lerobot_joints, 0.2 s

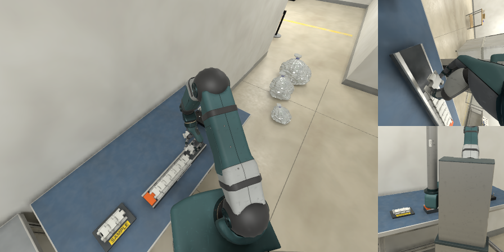R joints -7 50 99 67 128, 441 65 948, -23 45 -86, -67 -72 -19, 24, tips 15 20 124, 15 72 125, 6 45 63. Torso joints 768. Base. Camera 14 158 1713, 60 -12 -79, -19 -98 0
{"j1.pos": -7.1, "j2.pos": 49.9, "j3.pos": 99.1, "j4.pos": 67.5, "j5.pos": 128.0, "grip.pos": 25, "thumb_x.pos": 15.1, "thumb_y.pos": 20.1, "thumb_z.pos": 124.4, "index_x.pos": 15.3, "index_y.pos": 72.2, "index_z.pos": 125.3, "middle_x.pos": 6.2, "middle_y.pos": 45.2, "middle_z.pos": 62.9, "t1.pos": 768.1, "forward.pos": 0.0, "left.pos": 0.0, "turn_left.pos": 0.0}

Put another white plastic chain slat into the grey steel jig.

{"j1.pos": -6.6, "j2.pos": 54.1, "j3.pos": 95.1, "j4.pos": 71.6, "j5.pos": 136.9, "grip.pos": 9, "thumb_x.pos": 15.9, "thumb_y.pos": 30.0, "thumb_z.pos": 122.7, "index_x.pos": 16.3, "index_y.pos": 62.5, "index_z.pos": 123.6, "middle_x.pos": 6.3, "middle_y.pos": 45.3, "middle_z.pos": 62.9, "t1.pos": 768.1, "forward.pos": 0.0, "left.pos": 0.0, "turn_left.pos": 0.0}
